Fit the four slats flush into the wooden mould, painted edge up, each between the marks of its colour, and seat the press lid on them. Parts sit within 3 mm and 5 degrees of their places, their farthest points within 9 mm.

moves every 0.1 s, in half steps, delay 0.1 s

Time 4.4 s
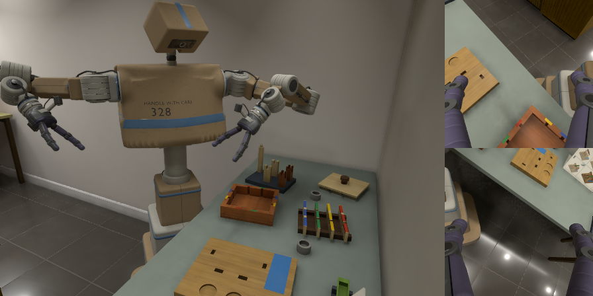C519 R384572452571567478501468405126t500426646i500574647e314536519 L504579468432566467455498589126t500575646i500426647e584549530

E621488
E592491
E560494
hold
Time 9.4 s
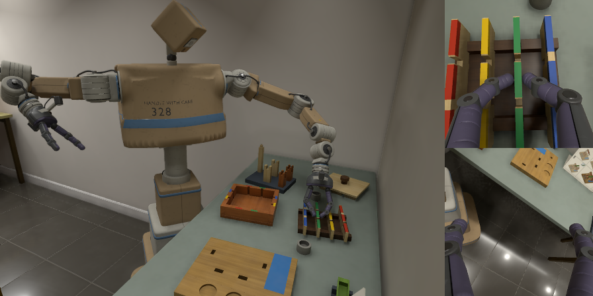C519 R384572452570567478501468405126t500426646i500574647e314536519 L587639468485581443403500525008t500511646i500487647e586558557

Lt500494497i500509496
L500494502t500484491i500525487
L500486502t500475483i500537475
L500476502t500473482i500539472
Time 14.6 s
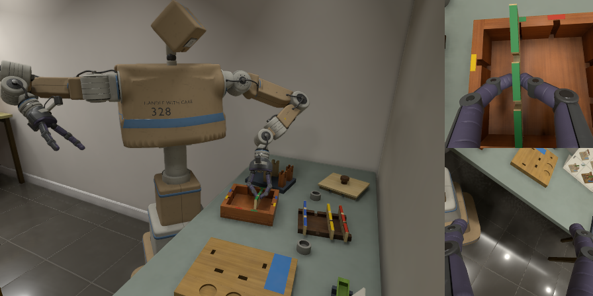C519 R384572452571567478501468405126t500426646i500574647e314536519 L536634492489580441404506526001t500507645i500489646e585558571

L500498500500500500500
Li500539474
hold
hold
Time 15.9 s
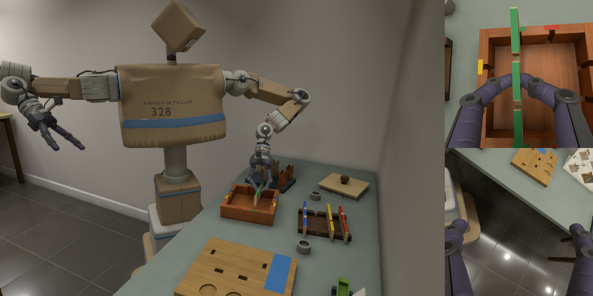C519 R384572452571567478501468405126t500426646i500574647e314536519 L536627492488581443404505527001t500507645i500489646e587554570

hold
L498498500
L498498500498498498500
hold
hold
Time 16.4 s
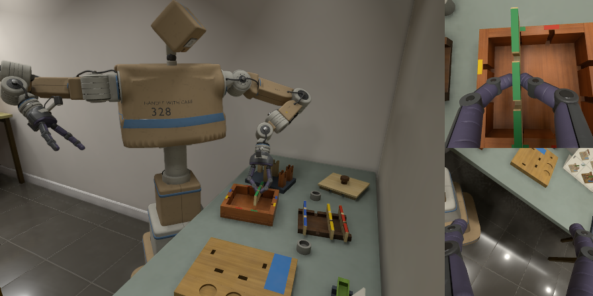C519 R384572452570567478501468405126t500426646i500574647e314536519 L536627492488581442404505527001t500507645i500489646e586555570

hold
hold
L500498502500502502500
hold
hold
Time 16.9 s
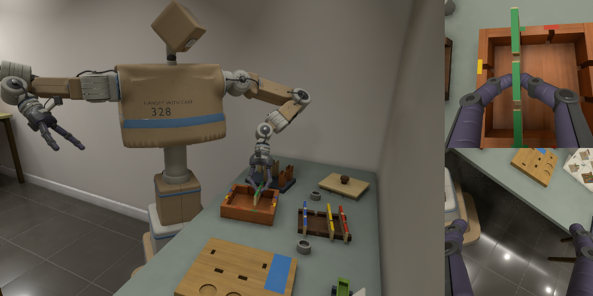C519 R384572452571567478501468405126t500426646i500574647e314536519 L536627492488581442404505527001t500507645i500489646e586555570

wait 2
L500496500498498498500
L498498500
L498500502500500500500
hold
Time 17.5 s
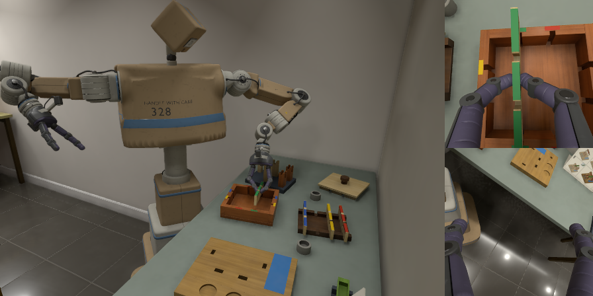C519 R384572452570567478501468405126t500426646i500574647e314536519 L536627492489580442404506526001t500507645i500489646e586555570

hold
hold
L500500502502500500500
L500502502506500499500
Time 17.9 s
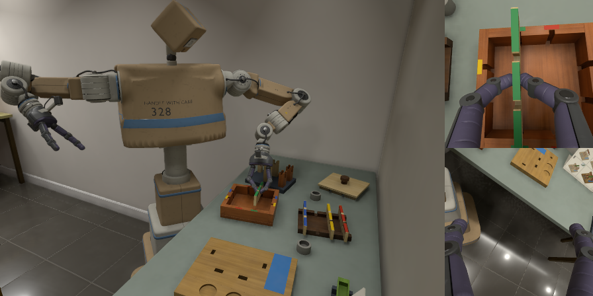C519 R384572452571567478501468405126t500426646i500574647e314536519 L536628492488581442404505527001t500507645i500489646e586555570

L500504502508500499500
L500504504e504492479
L500502504504500500500e507482479
Le508480481
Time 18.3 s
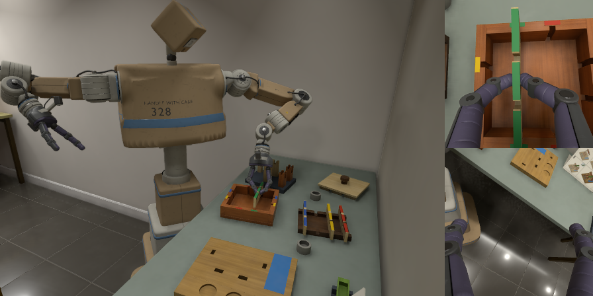C519 R384572452570567478501468405126t500426646i500574647e314536519 L536629492489583446404505527001t500507645i500489646e587555567

hold
hold
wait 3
L500498504
hold
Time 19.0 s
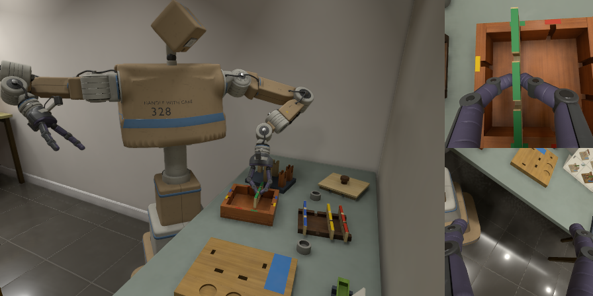C519 R384572452570567478501468405126t500426646i500574647e314536519 L536629492489584446404504527001t500507645i500489646e588553564

hold
hold
R500492502e500484504 L500494502
R500480502e502444514 L500482502e497490504
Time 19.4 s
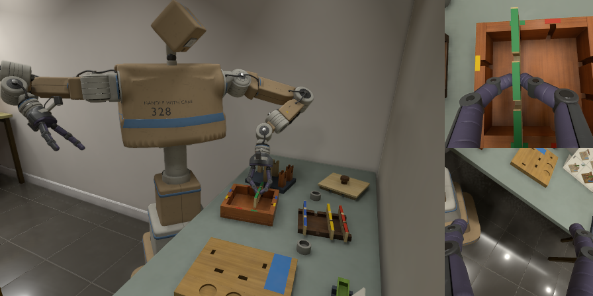C519 R384572452571567478501468405126t500426646i500574647e314536519 L536629492489584446404504527001t500507645i500489646e588553565

R500464502e504408520 L500464502e495480509
R499450504e508398517 L500450502e495470509
R499444504e508404515 L500444502e497462510
R500446502e509410511 L500446500e497460506
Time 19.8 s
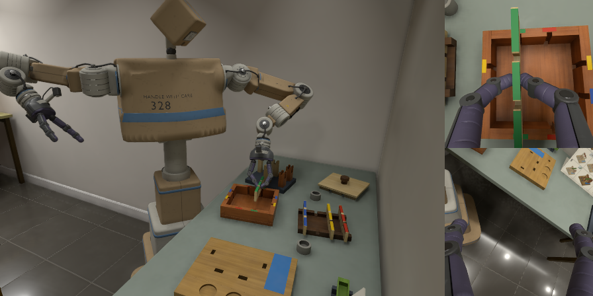C519 R384563452570568478501468405126t500426646i500574647e315520521 L536621492489583446404504527001t500507645i500489646e587549566

R500454502e509416505 L498454502e497462504
R500462502e508420503 L498462502e496466500
R500474502e508434501 L500474500e496474500
Re506464499
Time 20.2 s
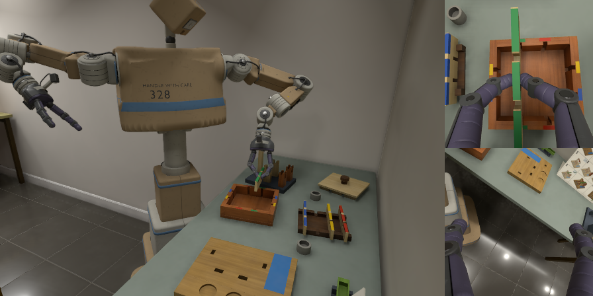C519 R384554452570568478501468405126t500426646i500574647e317501523 L536612492489584446404504527001t500507645i500489646e586540567

R498498502
hold
hold
R500496502
hold
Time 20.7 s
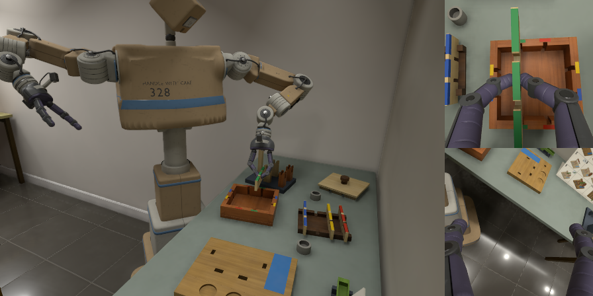C519 R384554452570567478501468405126t500426646i500574647e317497523 L536612492489584446404504527001t500507645i500489646e586539567

Le495514509
Le492522513
Le492522515
Le490522513
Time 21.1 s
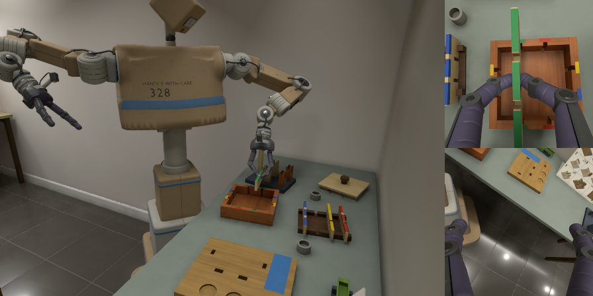C519 R384554452570567478501468405126t500426646i500574647e317497523 L536612492489583446404504527001t500507645i500489646e585541569

Le490524513
Le487524512
L498508500502500498500e479542509
L496518497504502498500e447588509
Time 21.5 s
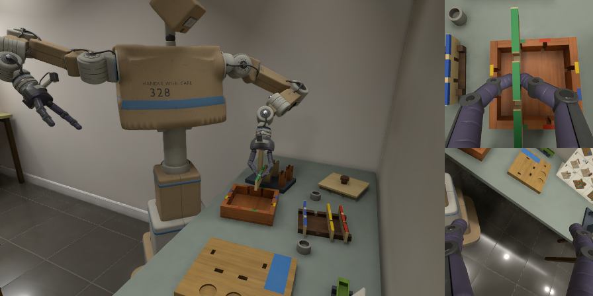C519 R384554452570567478501468405126t500426646i500574647e317497523 L536612492489584447404505527001t500507645i500489646e582548572

L498532498510500497500e428616507
L502546504514498496500e437586496
L502552502512500497500e457552491
L500548500508500497500e464536504
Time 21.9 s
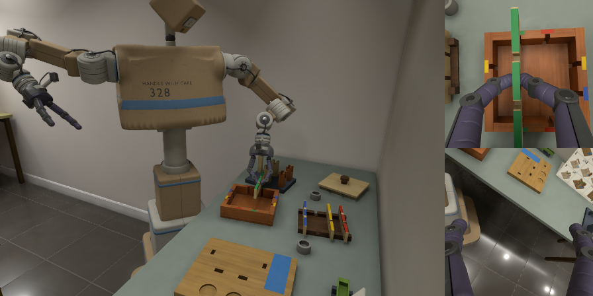C519 R384554452570567478501468405126t500426646i500574647e317497523 L536622492490588453404504528001t500507645i500489646e569566572

L500534502e473524513
L500518502
L500508502
L500502502
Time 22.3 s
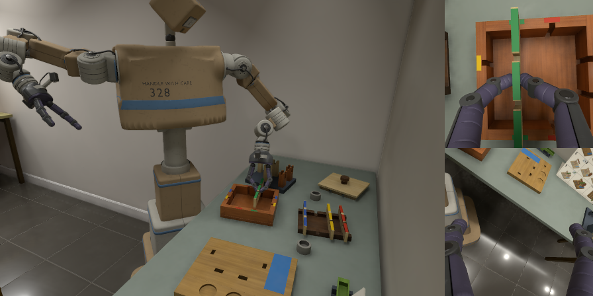C519 R384554452571567478501468405126t500426646i500574647e317497523 L536627492491588454404504528001t500507645i500489646e565570574

L500502502
hold
hold
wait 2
L500500502
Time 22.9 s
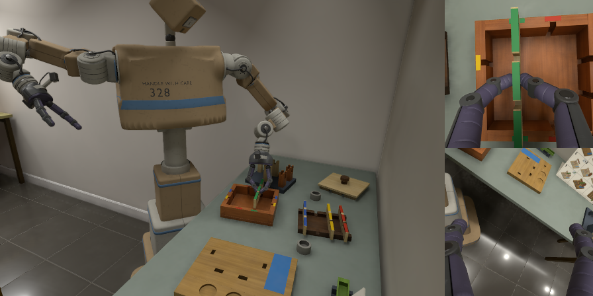C519 R384554452571567478501468405126t500426646i500574647e317497523 L536628492491588454404505528001t500507645i500489646e565570574

L502504502
L502508502
L500506500
L498504496
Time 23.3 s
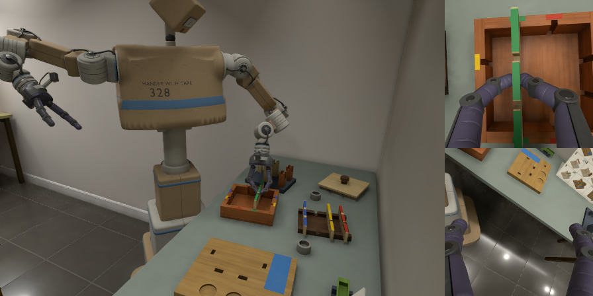C519 R384554452571567478501468405126t500426646i500574647e317497523 L536629492491588454404505528001t500507645i500489646e564570575

L498502496
L500502496
L500502498
L500502500
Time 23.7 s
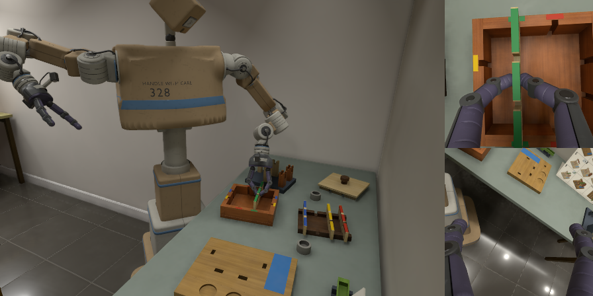C519 R384554452571567478501468405126t500426646i500574647e317497523 L536630491491588454404505528001t500507645i500489646e563571575

L500504502
L500506504
L500508504
L502508504
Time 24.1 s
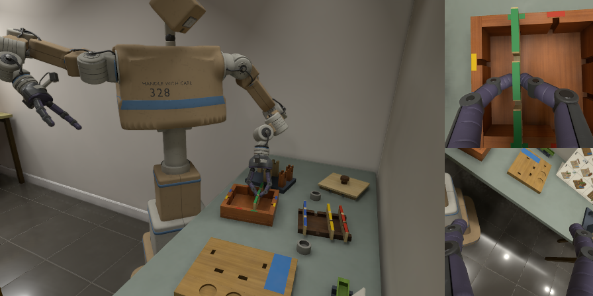C519 R384554452571567478501468405126t500426646i500574647e317497523 L536632491491588454404505528001t500507645i500489646e562572576

L502508502
L500510502
L500510502
L500508502
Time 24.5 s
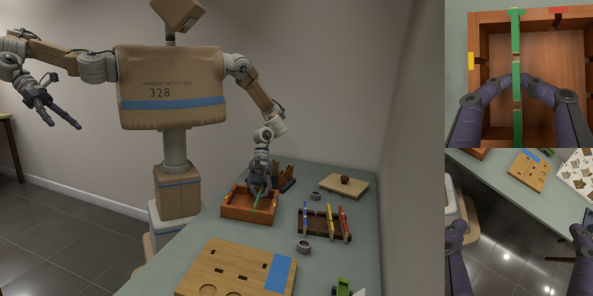C519 R384554452571567478501468405126t500426646i500574647e317497523 L536634491491588454404505528001t500507645i500489646e561572577

L500508502
L500510502
L500510502
L500508502
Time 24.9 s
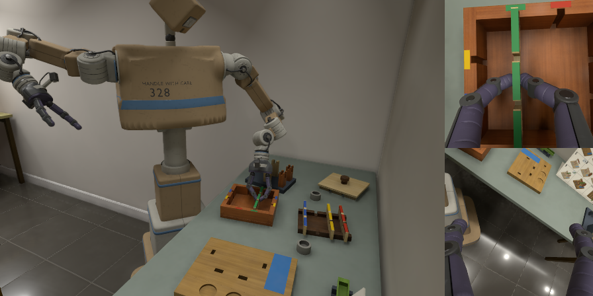C519 R384554452571567478501468405126t500426646i500574647e317497523 L536636491491588454404505528001t500507645i500489646e559573578

L500508502
L500510502
L500508502
hold
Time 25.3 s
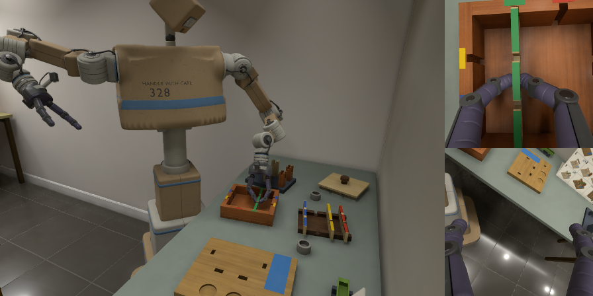C519 R384554452571567478501468405126t500426646i500574647e317497523 L536638491491588454404505528001t500507645i500489646e559574578

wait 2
Lt500484492i500524488
L500500502t500499499i500503499
Lt500502500i500499500
L500494502t500504500i500497500
L502474500t500510500i500493500
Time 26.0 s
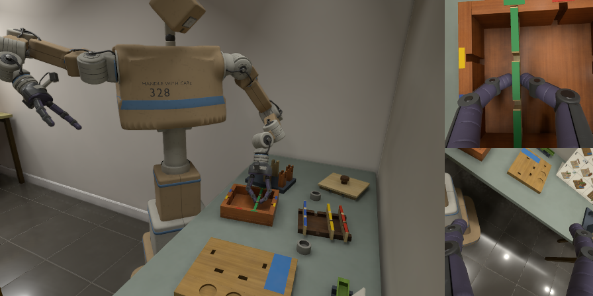C519 R384554452571567478501468405126t500426646i500574647e317497523 L536638492491588454404505528007t500510645i500486647e558574578

L508452497t500511501i500492500
L533446488t500507501i500495500
L562452476498500502500i500499500
L582472466i500501500
